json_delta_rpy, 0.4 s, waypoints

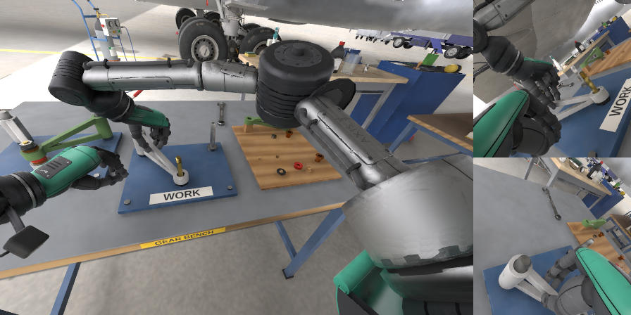R 603 -78 67, 3 0 -100, 38 -93 1, 13, tips 14 31 125, 24 58 126, 6 58 125, -10 43 56, -22 42 51. L 532 10 55, 36 -47 -80, -48 65 -59, 0, tips 15 -41 123, 21 -51 125, 4 -50 125, -12 -51 122, -27 -53 110. Base. Head -31 30. Camera 169 -47 372, 62 -45 -64, -51 -86 11

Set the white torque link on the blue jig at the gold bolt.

{"right": {"position": {"x": -2.4, "y": -4.0, "z": 65.8}, "grip": 0.36, "thumb": {"thumb_x": 1.0, "thumb_y": -12.3, "thumb_z": -0.5}, "index": {"index_x": -0.7, "index_y": 15.2, "index_z": -0.6}, "middle": {"middle_x": 0.0, "middle_y": 14.3, "middle_z": 0.5}, "ring": {"ring_x": 0.0, "ring_y": -3.0, "ring_z": 4.0}, "little": {"little_x": 0.0, "little_y": -1.0, "little_z": 3.0}}, "left": {"position": {"x": -0.1, "y": -0.5, "z": 0.2}, "thumb": {"thumb_x": 0.8, "thumb_y": -2.8, "thumb_z": -0.9}, "index": {"index_x": -0.3, "index_y": 2.0, "index_z": -0.9}, "middle": {"middle_x": 0.3, "middle_y": 0.7, "middle_z": 0.1}, "ring": {"ring_x": 0.0, "ring_y": 0.1, "ring_z": 0.0}, "little": {"little_x": 0.1, "little_y": 0.0, "little_z": 0.0}}, "base": {"forward": -0.2, "left": -0.9, "turn_left": 0.0}}
